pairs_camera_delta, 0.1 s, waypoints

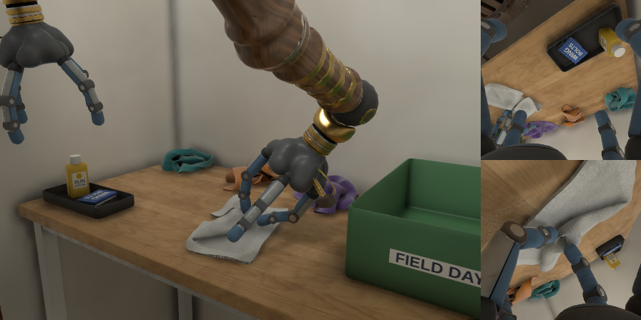R 31 102 801, -57 71 41, -74 -66 12, 20, tips 0 -20 179, 146 0 158, 0 20 179, -146 0 157. L -368 -88 808, 11 91 41, -93 -5 37, 180, tips 0 100 179, 99 0 179, 0 -99 179, -100 0 179. Base. Camera 339, 0 -97 -25

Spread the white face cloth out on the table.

R: position x=+2 y=-2 z=-1 grip=+6 thumb thumb_x=+0 thumb_y=-3 thumb_z=+0 index index_x=+0 index_y=+0 index_z=+0 middle middle_x=+0 middle_y=+3 middle_z=+0 ring ring_x=+0 ring_y=+0 ring_z=+0 | L: position x=+0 y=+0 z=+0 rotation rx=-0.2 ry=-0.1 rz=+0.2 grip=+1 thumb thumb_x=+0 thumb_y=+0 thumb_z=+0 index index_x=+0 index_y=+0 index_z=+0 middle middle_x=+0 middle_y=+0 middle_z=+0 ring ring_x=+0 ring_y=+0 ring_z=+0 | base forward=+0 left=+0 turn_left=+0.0
